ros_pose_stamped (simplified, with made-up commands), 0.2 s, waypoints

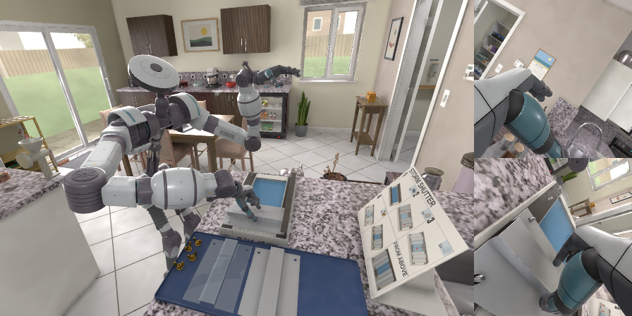R 727 -85 62, 49 15 -86, -29 96 0, 40, tips 21 16 153, 22 99 155, 9 54 83. L 654 373 563, 90 -35 -24, -42 -85 -33, 119, tips 21 14 152, 30 -130 154, 6 -130 154. Base. Camera 1141 -798 731, -52 74 -44, 83 56 -5
right_pose: {position: {x: 0.7273, y: -0.0848, z: 0.0625}, orientation: {x: -0.139, y: 0.954, z: 0.038, w: 0.261}}
right_gripper: {position: 0.0400}
right_thumb: {thumb_x: 0.0214, thumb_y: 0.0165, thumb_z: 0.1533}
right_index: {index_x: 0.0217, index_y: 0.0993, index_z: 0.1547}
right_middle: {middle_x: 0.0086, middle_y: 0.0544, middle_z: 0.0831}
left_pose: {position: {x: 0.6536, y: 0.3735, z: 0.5634}, orientation: {x: 0.738, y: -0.275, z: 0.616, w: 0.009}}
left_gripper: {position: 0.1190}
left_thumb: {thumb_x: 0.0214, thumb_y: 0.0135, thumb_z: 0.1519}
left_index: {index_x: 0.0299, index_y: -0.1296, index_z: 0.1536}
left_middle: {middle_x: 0.0058, middle_y: -0.1301, middle_z: 0.1545}
base: {forward: 0.0000, left: 0.0000, turn_left: 0.000}

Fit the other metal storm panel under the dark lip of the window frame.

right_pose: {position: {x: 0.7270, y: -0.0847, z: 0.0614}, orientation: {x: -0.139, y: 0.956, z: 0.039, w: 0.254}}
right_gripper: {position: 0.0461}
right_thumb: {thumb_x: 0.0215, thumb_y: 0.0127, thumb_z: 0.1533}
right_index: {index_x: 0.0217, index_y: 0.1031, index_z: 0.1551}
right_middle: {middle_x: 0.0086, middle_y: 0.0544, middle_z: 0.0911}
left_pose: {position: {x: 0.6531, y: 0.3735, z: 0.5642}, orientation: {x: 0.739, y: -0.274, z: 0.616, w: 0.008}}
base: {forward: 0.0003, left: 0.0008, turn_left: 0.000}
